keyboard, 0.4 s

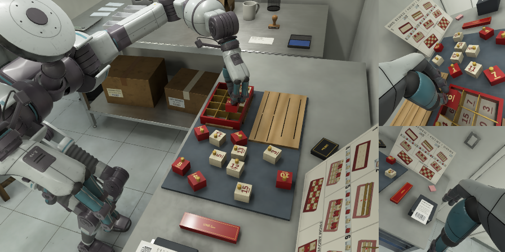R -259 481 346, -1 100 0, 93 1 -36, 119, tips 21 -14 152, 30 130 154, 6 130 155. L 103 649 900, -2 100 1, -43 -1 90, 0, tips 22 -48 153, 34 -67 154, 9 -69 154. Base. Camera 765, -6 65 76, 100 9 0

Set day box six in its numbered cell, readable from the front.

L> d13 f12 w17 q2
